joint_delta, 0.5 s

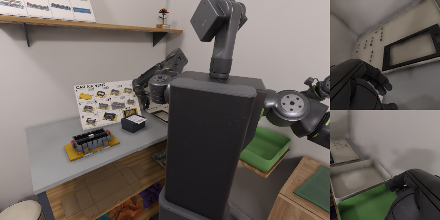R joints -40 68 66 140 106 -73 36, 325 -268 307, -11 51 -85, 98 18 -2, 81, tips 13 -10 103, 18 89 104, 3 90 105, -11 90 102, -24 88 86. L joints 109 4 123 108 -63 -63 -119, 425 487 120, -7 0 -100, -99 -9 7, 20, tips 12 -23 104, 19 -55 105, 5 -56 105, -8 -34 55, -18 -33 50. Torso joints 731. Base. Camera -514 -53 578, 85 35 -40, 40 -92 4

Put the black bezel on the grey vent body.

R500500500500500500500500t500500500i500500500r500500500 L414474564274493504522499t500500500i500500500m500500500r500500500l500500500 B500500500
